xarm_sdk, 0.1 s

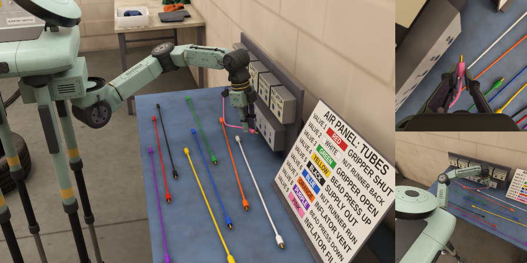R 773 -165 105, 15 -13 -98, -76 -65 -3, 14. Base. Camera 385 -1384 800, 14 86 -49, 98 -19 -4
arm.set_servo_cartesian([772.6, -165.3, 105.1, -178.3, -11.4, -49.6])
arm.set_gripper_position(98)
base.move(0.0, 0.0, 0.0)

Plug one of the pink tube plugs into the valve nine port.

arm.set_servo_cartesian([764.9, -173.4, 112.7, -179.1, -11.2, -32.6])
arm.set_gripper_position(3)
